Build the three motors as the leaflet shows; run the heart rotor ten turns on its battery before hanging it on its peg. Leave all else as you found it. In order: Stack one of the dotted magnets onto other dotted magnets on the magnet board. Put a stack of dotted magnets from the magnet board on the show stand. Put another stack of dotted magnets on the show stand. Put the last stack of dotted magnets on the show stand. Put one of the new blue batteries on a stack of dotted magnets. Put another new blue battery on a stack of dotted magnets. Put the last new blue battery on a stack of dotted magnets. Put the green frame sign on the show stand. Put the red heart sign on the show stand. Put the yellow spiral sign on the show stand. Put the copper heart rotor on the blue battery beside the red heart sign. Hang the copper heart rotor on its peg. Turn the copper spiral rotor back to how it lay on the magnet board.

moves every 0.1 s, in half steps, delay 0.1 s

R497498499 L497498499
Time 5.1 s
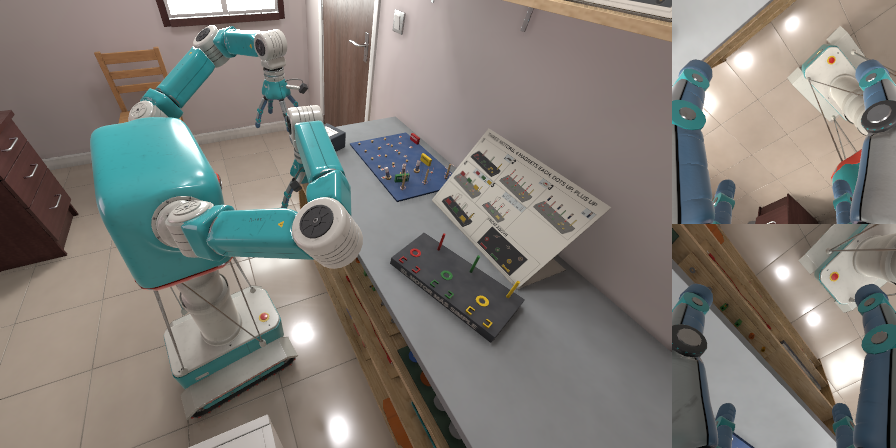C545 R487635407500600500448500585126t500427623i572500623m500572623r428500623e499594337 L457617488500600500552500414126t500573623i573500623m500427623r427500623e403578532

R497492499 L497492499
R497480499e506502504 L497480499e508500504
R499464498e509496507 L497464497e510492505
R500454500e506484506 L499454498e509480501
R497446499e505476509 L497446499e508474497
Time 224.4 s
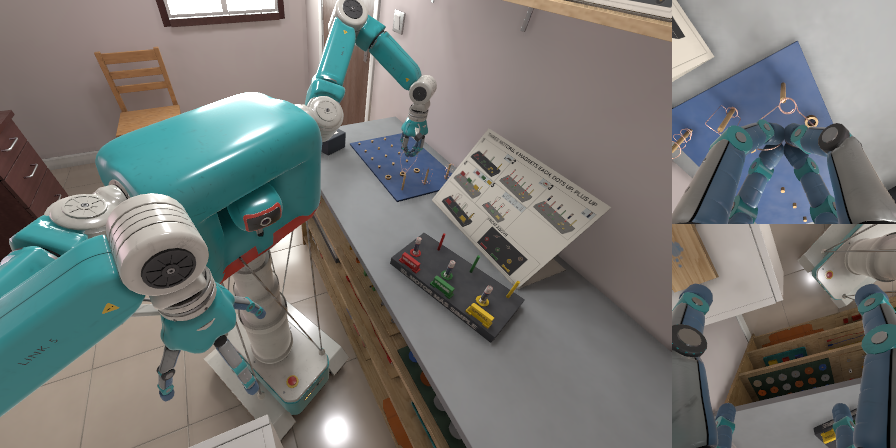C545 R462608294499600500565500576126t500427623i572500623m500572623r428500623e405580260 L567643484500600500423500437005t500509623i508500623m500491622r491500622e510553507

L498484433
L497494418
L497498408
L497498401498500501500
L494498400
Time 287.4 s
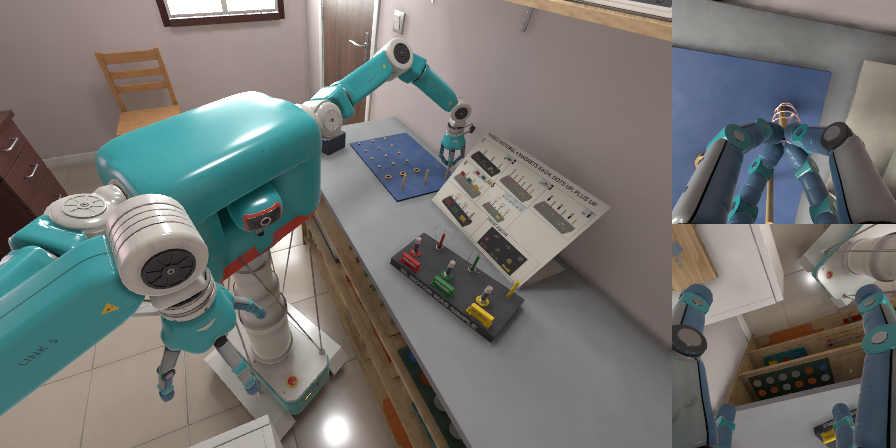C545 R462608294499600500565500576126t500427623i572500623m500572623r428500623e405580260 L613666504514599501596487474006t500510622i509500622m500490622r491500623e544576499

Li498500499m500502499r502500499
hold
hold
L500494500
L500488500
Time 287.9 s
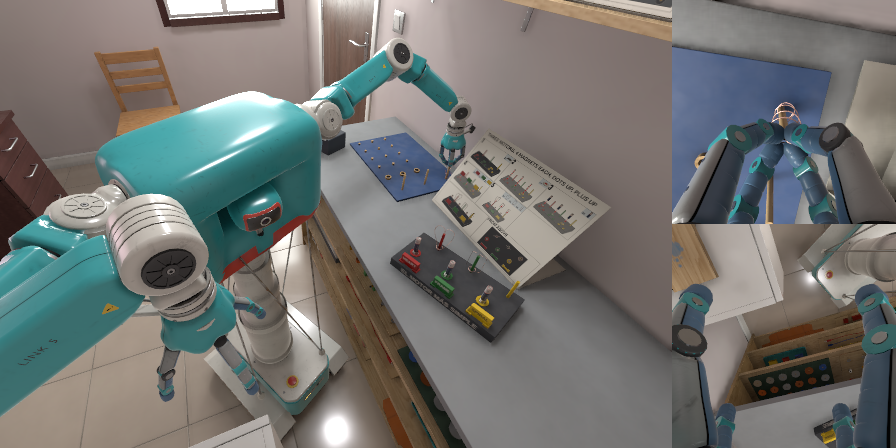C545 R463608294499600500565500576126t500427623i572500623m500572623r428500623e405580260 L613666504514599501596487474005t500509623i509500623m500491623r492500623e544576499

L500482500504500501500
L501478497507500502500
L501476497507498502500t500499500
L502478499507498502500
L500486500t500500501i500500501m500500501r500500501
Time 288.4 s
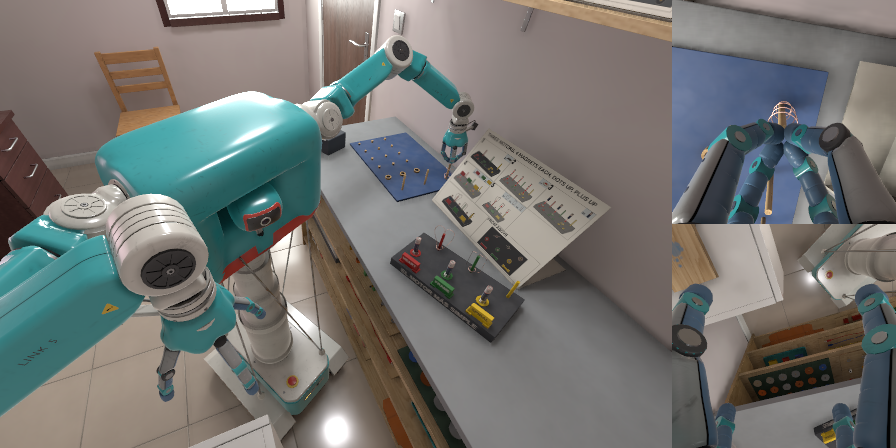C545 R463608294499600500565500576126t500427623i572500623m500572623r428500623e405580260 L614662503513599505596489474005t500509623i509500623m500491623r492500623e544574499

L500494500t500499499i499500499m500502499r501500499
Lt500499500i500500501m500501500r500500501
hold
L497492503
L494482506
L481484524498500505500i499500499r500500499
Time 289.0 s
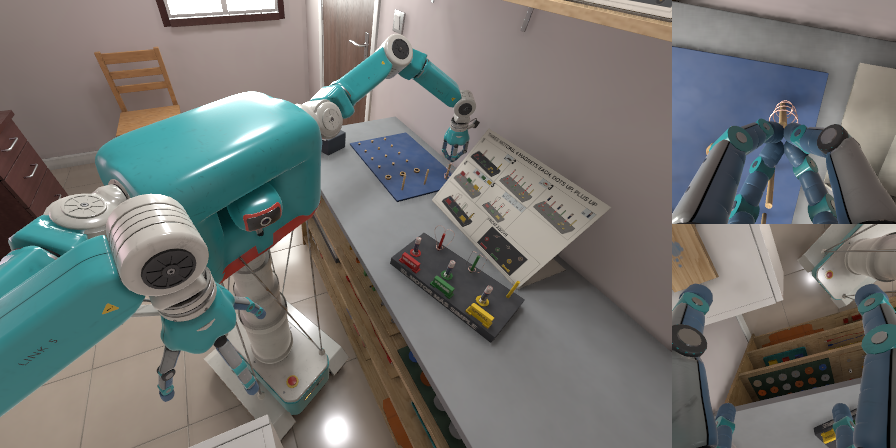C545 R463608294499600500565500576126t500427623i572500623m500572623r428500623e405580260 L614660504512599507596490474005t500509623i509500624m500491623r491500624e544574499

L465492544495500510500
L460520550495500510500
L466552542494500508500
L478574527
L491578512
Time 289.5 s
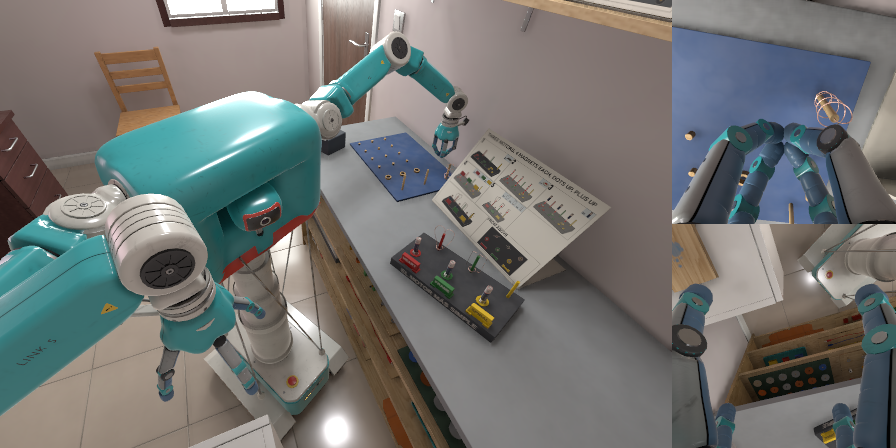C545 R462608294500600500565500576126t500427623i572500623m500572623r428500623e405580260 L606663513505600503597496475004t500509623i509500623m500491623r491500623e543573500

L497566503
L498552501
L498540501
L498530501
L498518501
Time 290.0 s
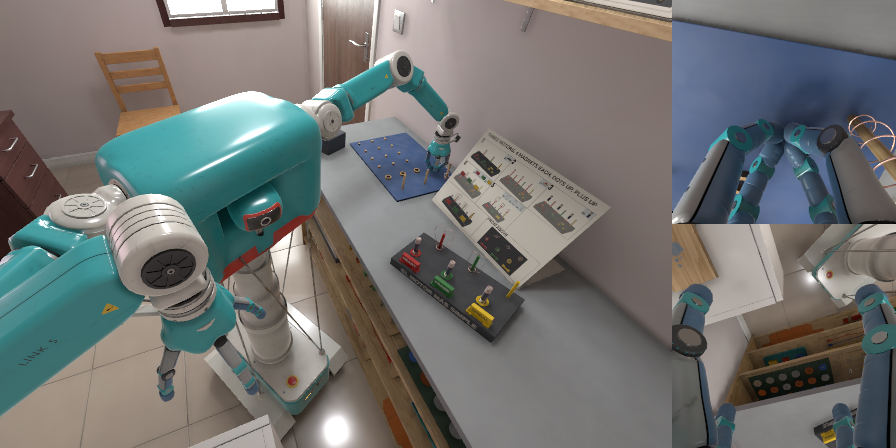C545 R463608294500600500565500576126t500427623i572500623m500572623r428500623e405580260 L605681515505600503597496475004t500509623i509500623m500491623r491500623e546584500

hold
Lm500500501
Lm500499501r500500501
hold
L500488500
L500466500
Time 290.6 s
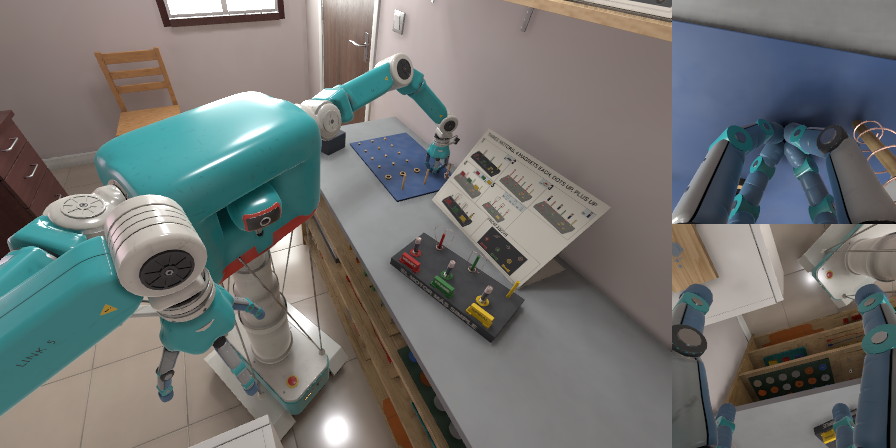C545 R462608294500600500565500576126t500427623i572500623m500572623r428500623e405580260 L605682515505600503597496475004t500509623i509500623m500492623r491500623e547585500

L500478500
L497520499
L500534500
hold
L498488501
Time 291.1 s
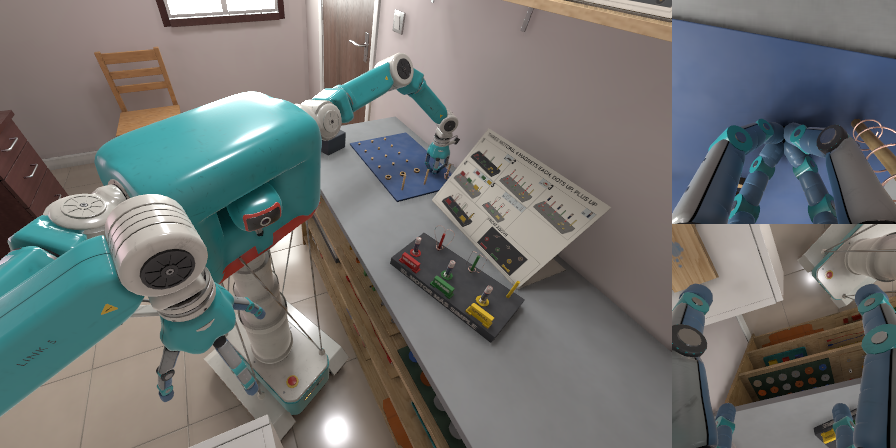C545 R462608294500600500565500576126t500427623i572500623m500572623r428500623e405580260 L605682514505600503597496475004t500509623i509500623m500492623r492500623e547585500

L498466501r499500500
L501478502
L500520500
L500534500
hold
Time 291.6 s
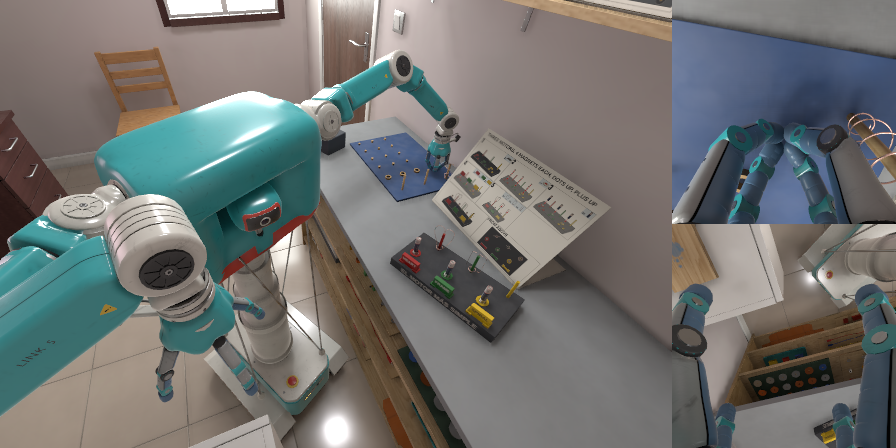C545 R462608294500600500565500576126t500427623i572500623m500572623r428500623e405580260 L605681515505600503597496475005t500509623i509500623m500491624r491500623e546584500

L498492501
L500472500
L501466502
L498480501500500500500
L500494500
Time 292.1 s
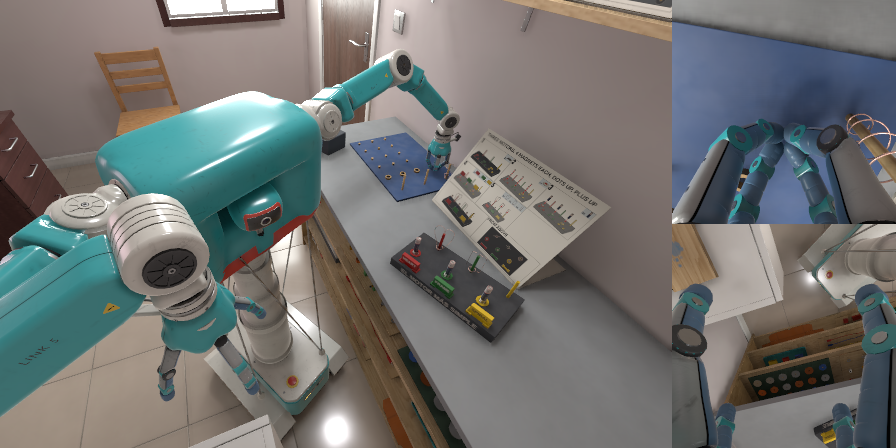C545 R462608294499600500565500576126t500427623i572500623m500572623r428500623e405580260 L605678515505600503597496475005t500509623i509500623m500491624r491500623e546582500

hold
Lt500502500i501500500m500499499r499500500
L498484501t500504500i503500500m500497499r497500500
L498466501t500503500
L500440500
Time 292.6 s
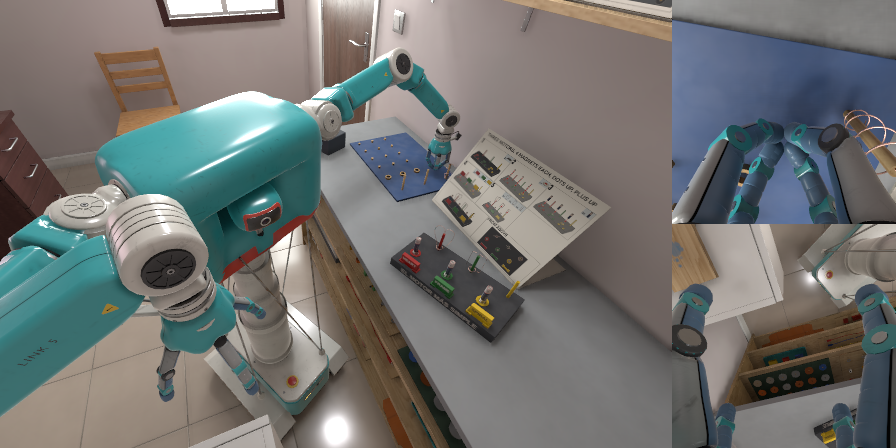C545 R463608294499600500565500576126t500427623i572500623m500572623r428500623e405580260 L605677514505600503597496475007t500510623i510500623m500490623r490500623e545581500

L500418500
L505406496i501500500
L514406485499500498500
L529432467
L541468449501500496500
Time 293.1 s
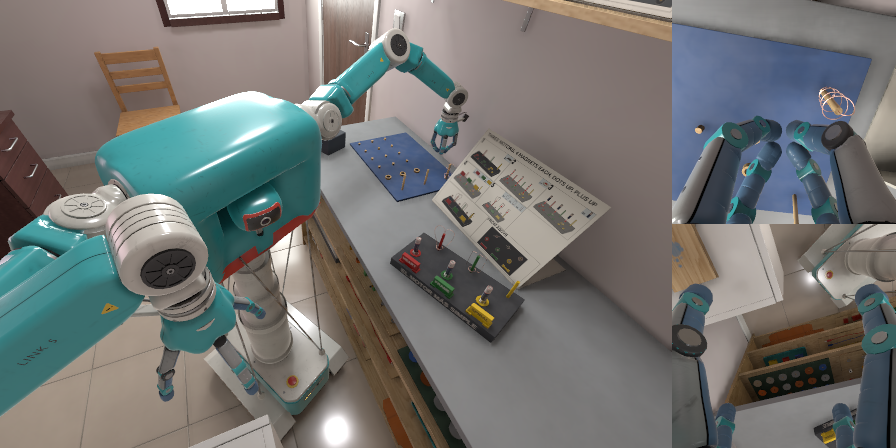C545 R462608294500600500565500576126t500427623i572500623m500572623r428500623e405580260 L607653512506600503597495475011t500512623i512500623m500488623r488500623e541569499

L537498455501500496500
L522512473
L509512488499500498500
hold
hold
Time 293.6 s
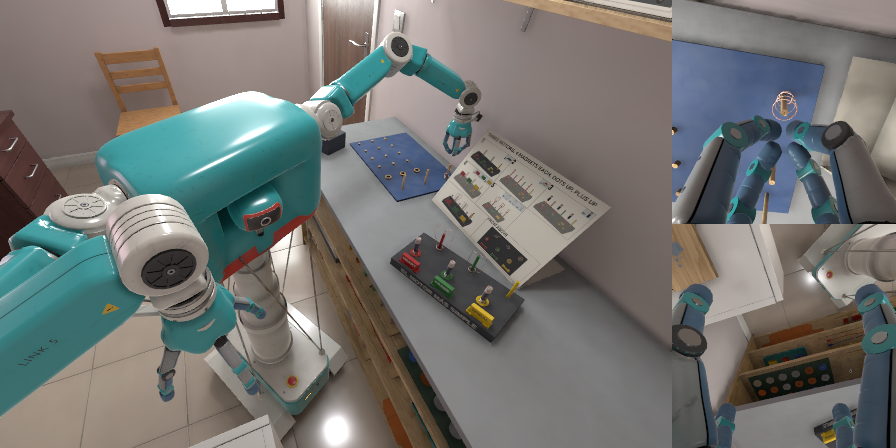C545 R463608294499600500565500576126t500427623i572500623m500572623r428500623e405580260 L614654504508600503596493474011t500512623i512500623m500488623r488500623e543573499

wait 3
L499498503
hold
hold
L499512503499502496500
L497526503498506494500
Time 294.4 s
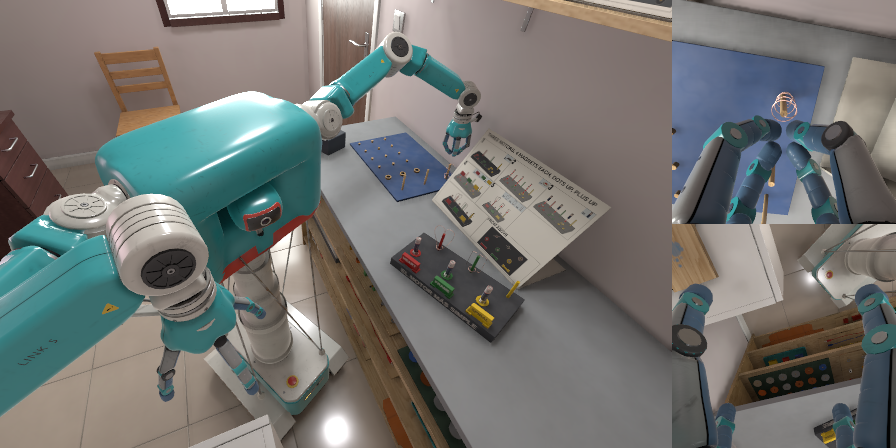C545 R462608294499600500565500576126t500427623i572500623m500572623r428500623e405580260 L614654504509600503596492474011t500512623i512500623m500488623r488500623e543573499

L494534502497508492500
L496532501497508492500
L496528501499506496500
L498522501499504498500
L500518500
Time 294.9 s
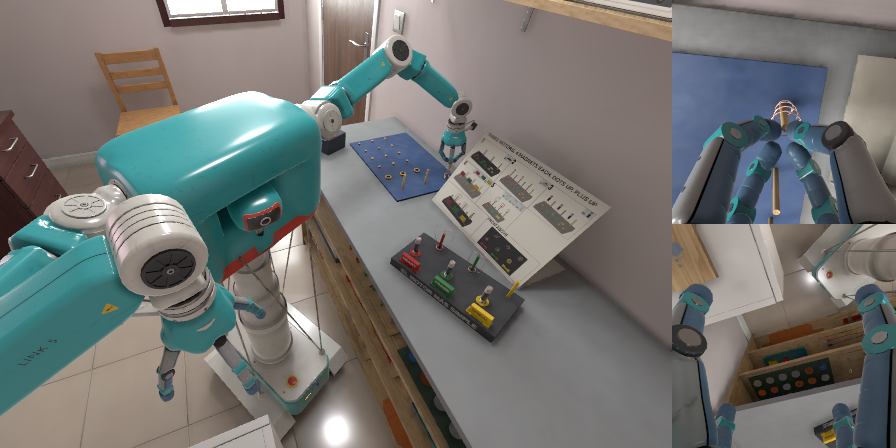C545 R462608294500600500565500576126t500427623i572500623m500572623r428500623e405580260 L613663504514599500594487468011t500512623i512500623m500488623r488500623e544574499

L501514502
L499508503
L498502501
hold
hold
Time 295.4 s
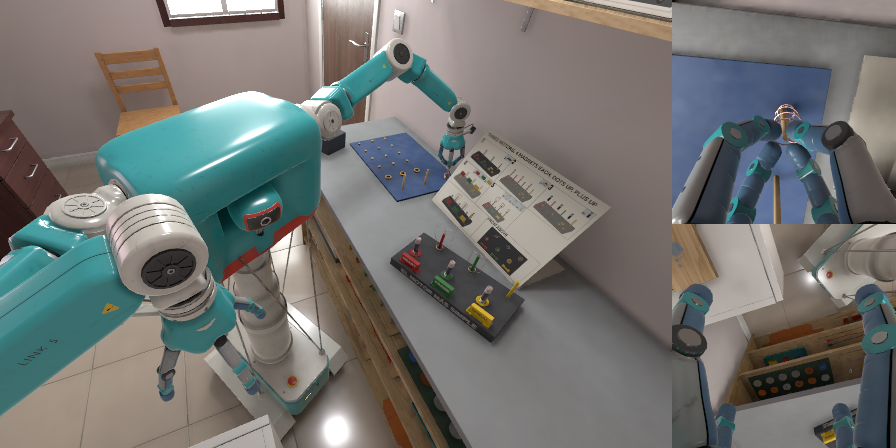C545 R462608294499600500565500576126t500427623i572500623m500572623r428500623e405580260 L613666504514599500594487468011t500512623i512500623m500488623r488500623e544576499

hold
Lt500498500i498500500m500502500r502500500
Lt500498499i498500499m500501499r502500499
hold
Lt500498499i498500499m500501499r502500499
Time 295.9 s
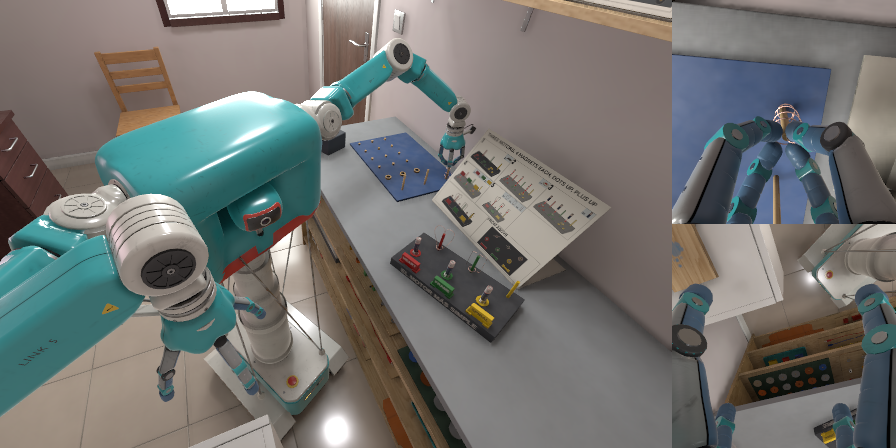C545 R462608294499600500565500576126t500427623i572500623m500572623r428500623e405580260 L613666504514599500594487468009t500511623i511500623m500489622r489500623e544576499

hold
hold
hold
hold
hold
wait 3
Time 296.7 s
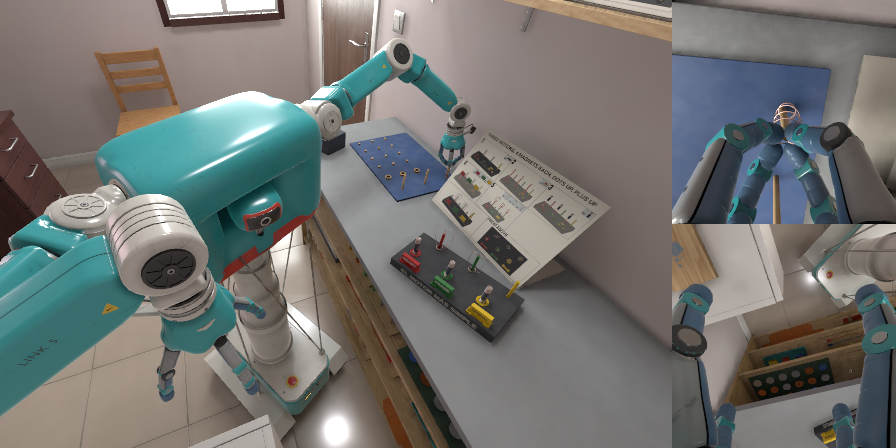C545 R463608294499600500565500576126t500427623i572500623m500572623r428500623e405580260 L613666504514599500594487468007t500510623i509500622m500489622r491500622e544576499

hold
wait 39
Lt500498499i499500499m500502500r501500499
hold
Li499500500r501500500
hold
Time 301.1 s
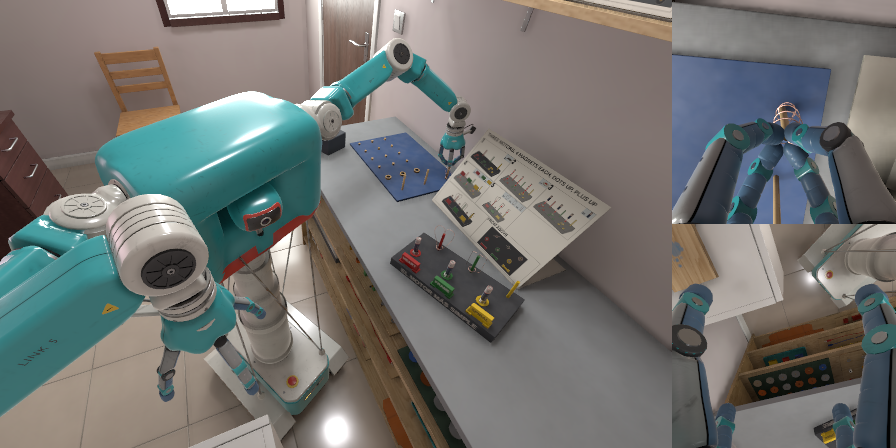C545 R463608294499600500565500576126t500427623i572500623m500572623r428500623e405580260 L613666504514599500594487468006t500510623i509500621m500490622r491500621e544576499

hold
hold
hold
hold
hold
L500494500
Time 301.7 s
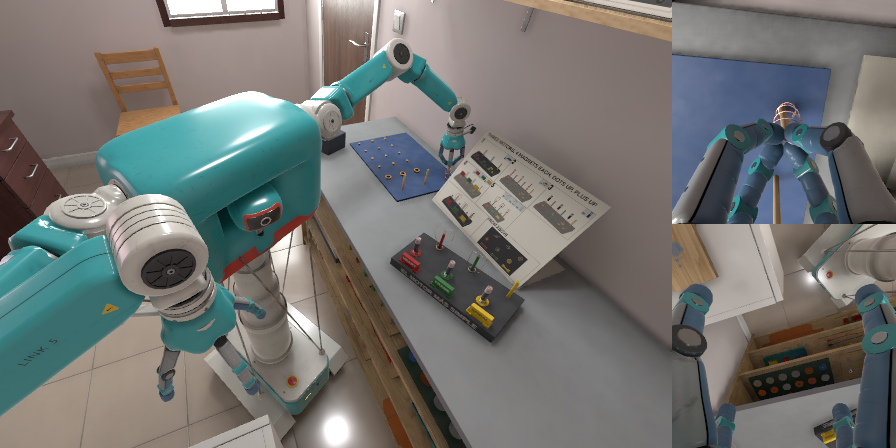C545 R463608294499600500565500576126t500427623i572500623m500572623r428500623e405580260 L613666504514599500594487468006t500510623i509500622m500491622r491500622e544576499

hold
L498492501
L498490501
L500490500
L500488500
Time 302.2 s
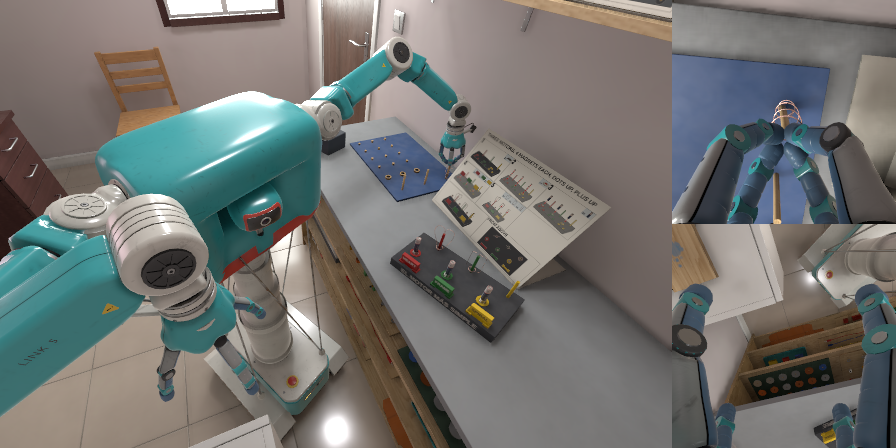C545 R462608294499600500565500576126t500427623i572500623m500572623r428500623e405580260 L613665504514599500594487468006t500509622i509500622m500491622r491500622e544575499

L500484500503500501500
L501478497507500502500
L505474496509498501500t500499501i500500501m500501501r500500501
L504482499507498502500t500499500i499500500m500501500r501500500
Li498500499m500502499r502500499
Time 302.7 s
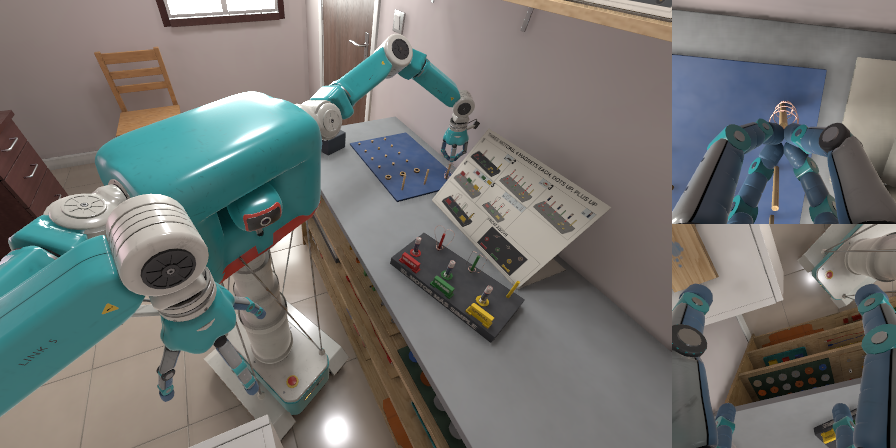C545 R462608294499600500565500576126t500427623i572500623m500572623r428500623e405580260 L614660504513599505594489468005t500509623i509500623m500491623r491500623e544574499

Li500500501m500501500r501500500
Li499500500m500501500r501500500
Lt500501500i501500500m500499500r499500500
Lt500502500i502500500m500498500r498500500
Lt500503500i504500500m500497500r497500500
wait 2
L498500501498498501500
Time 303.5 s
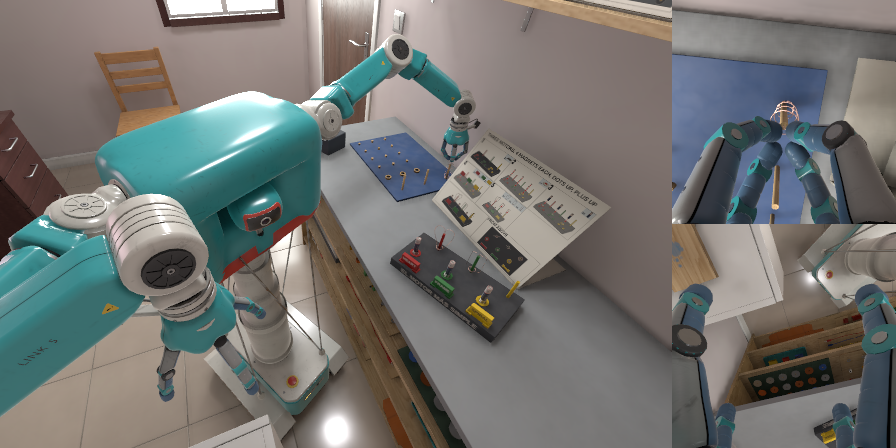C545 R462608294499600500565500576126t500427623i572500623m500572623r428500623e405580260 L614660504512599506594490468010t500512623i512500623m500488623r489500623e544574499

L497506503496490499500
L497512503493486498500
L499516503493490498500r499500500
L498516501496494499500
L498516501
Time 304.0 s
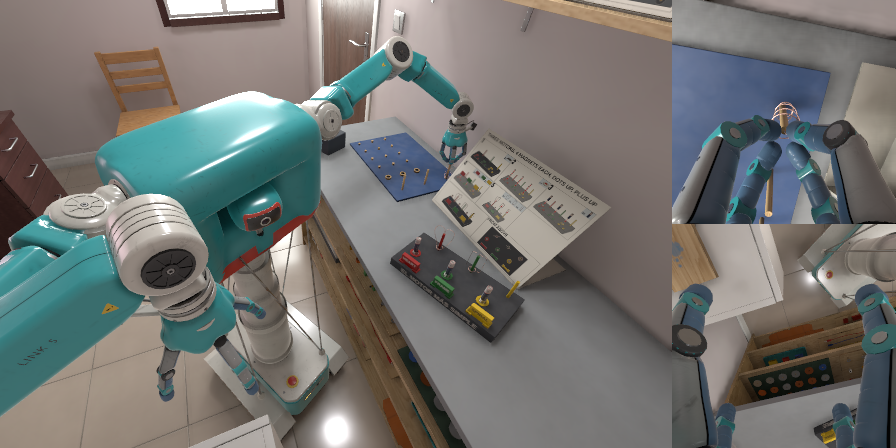C545 R462608294500600500565500576126t500427623i572500623m500572623r428500623e405580260 L614663504513599502596488476011t500512623i512500623m500488623r488500623e544575499

L498514501
hold
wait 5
L500496500
hold
L500498500
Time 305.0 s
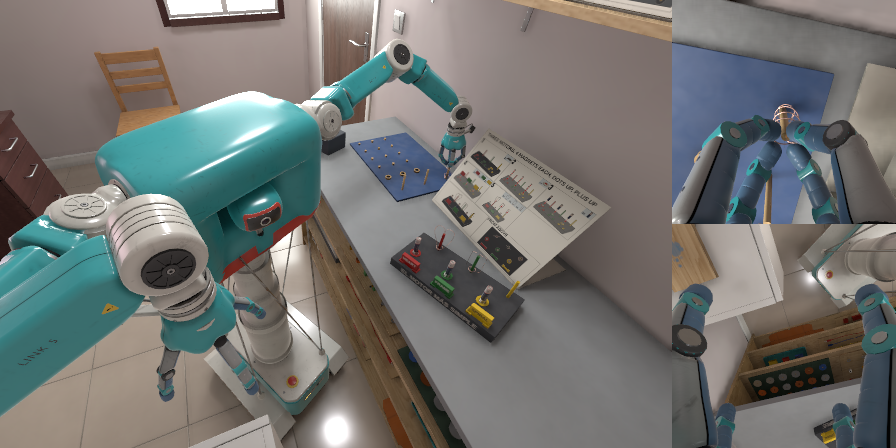C545 R462608294499600500565500576126t500427623i572500623m500572623r428500623e405580260 L614666504513599502597488477011t500512623i512500623m500488623r488500623e545577499

hold
Lt500499500i499500500m500501500r501500500
Li498500499m500502499r502500499
hold
Lt500497500i497500500m500503500r503500500
Lt500499500i499500500m500501500r501500500
Li501500501m500499501r499500501
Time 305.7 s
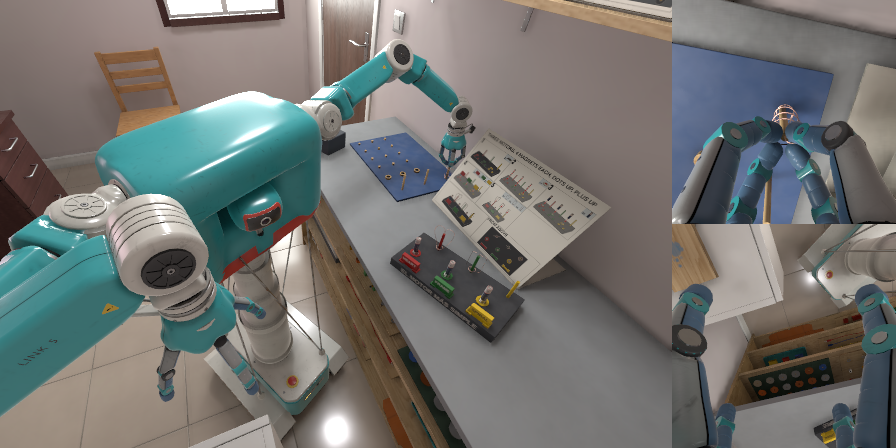C545 R462608294499600500565500576126t500427623i572500623m500572623r428500623e405580260 L614666504513599502597488477008t500511623i511500622m500490622r489500622e545577499

Lt500499500i499500500m500501500r501500500
hold
Lt500500501i499500500m500500501r501500500
Lt500499499i498500499m500502499r501500499
Lt500499499r502500499
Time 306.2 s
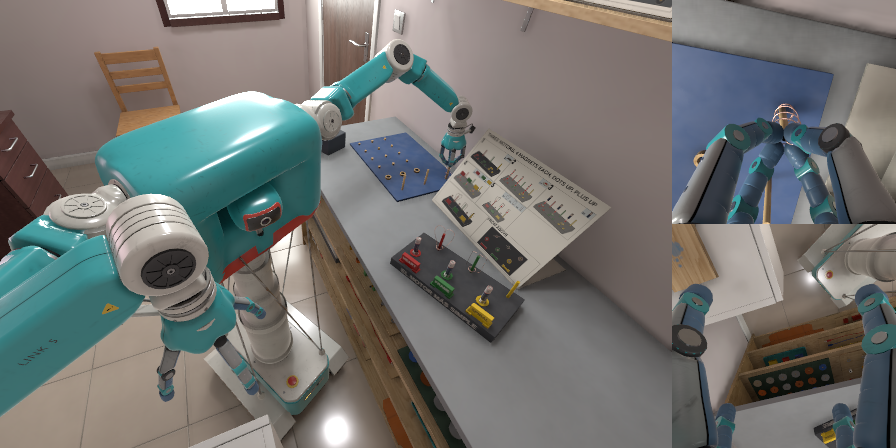C545 R462608294499600500565500576126t500427623i572500623m500572623r428500623e405580260 L614666504513599502597488477005t500509623i510500623m500491623r490500623e545577499

Lm500502499
Lr501500500
Lt500501501i501500501m500499501r498500501
Lt500499500i499500500m500501500r500500501
Li499500500r501500500
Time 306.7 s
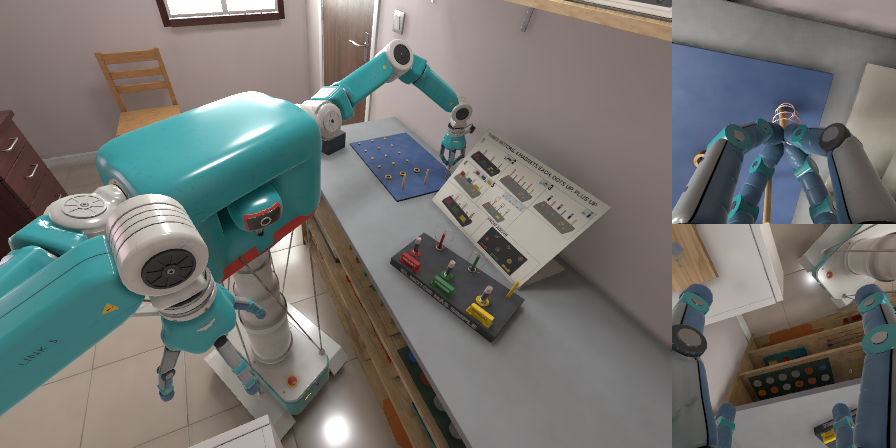C545 R462608294499600500565500576126t500427623i572500623m500572623r428500623e405580260 L614666504513599502597488477005t500509623i509500622m500491623r491500622e545577499

L500496500m500502499
Lt500499500i500500501m500500501r501500500
L498496501
hold
Lm500501500
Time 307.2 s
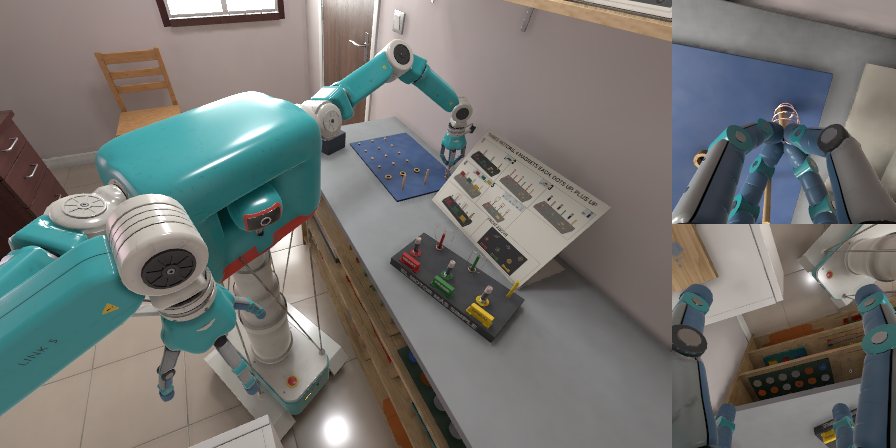C545 R463608294499600500565500576126t500427623i572500623m500572623r428500623e405580260 L614666504513599502597488477005t500509623i509500623m500491624r491500623e545577499

Lm500501499
hold
hold
L500496500
hold
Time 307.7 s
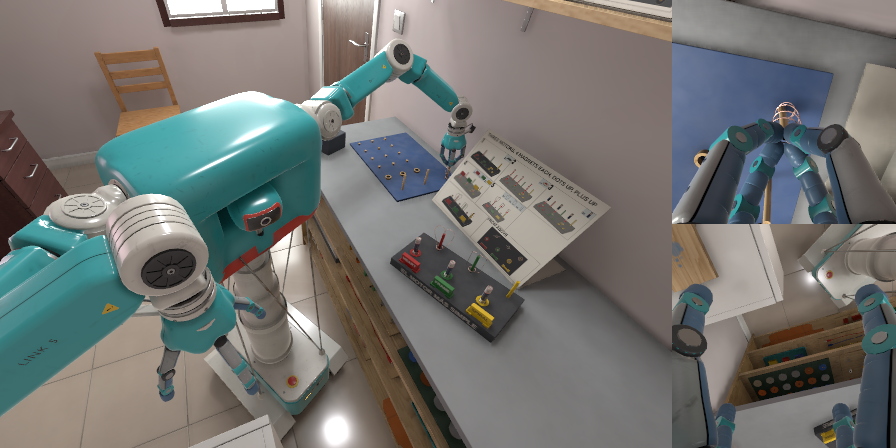C545 R463608294499600500565500576126t500427623i572500623m500572623r428500623e405580260 L614666504513599502597488477004t500509623i509500624m500491623r491500623e545577499

hold
L498496501
hold
hold
hold
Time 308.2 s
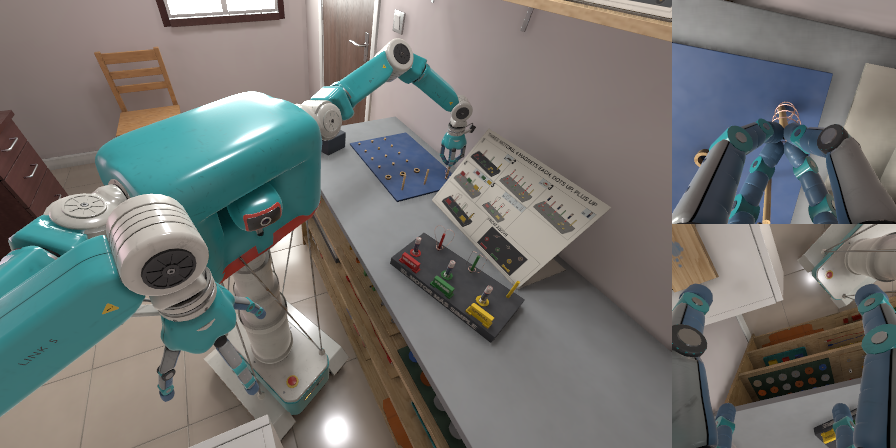C545 R463608294499600500565500576126t500427623i572500623m500572623r428500623e405580260 L614665504513599502597488477005t500509623i509500624m500491623r491500623e545577499

hold
hold
L500496500
hold
hold
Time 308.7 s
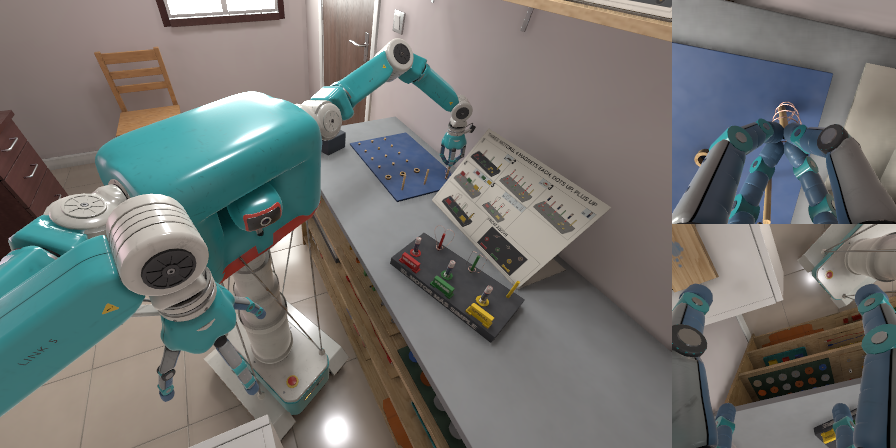C545 R463608294499600500565500576126t500427623i572500623m500572623r428500623e405580260 L614665504513599502597488477005t500509623i509500624m500491623r491500623e545577499

L498496501
hold
hold
hold
hold
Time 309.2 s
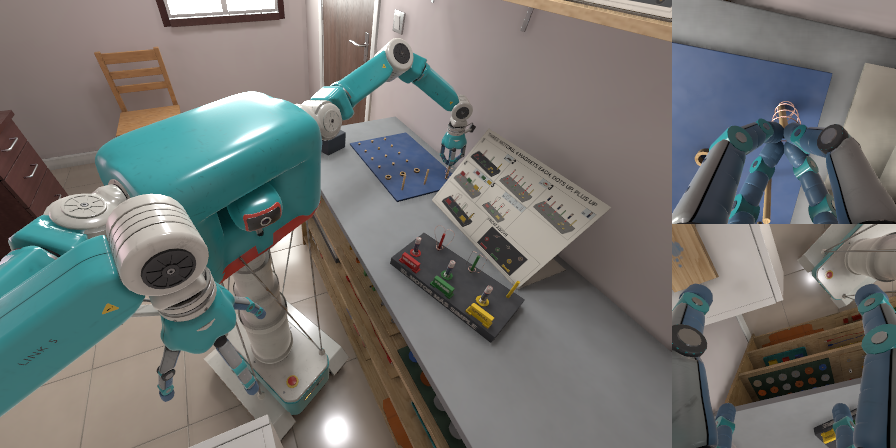C545 R462608294499600500565500576126t500427623i572500623m500572623r428500623e405580260 L614665504513599502597488477005t500509623i509500624m500491623r491500623e545576499

Lt500503500i503500500m500497500r497500500
Lt500503500r496500500
Lt500503499m500497500r496500500
Lr498500500
L500500500t500501500
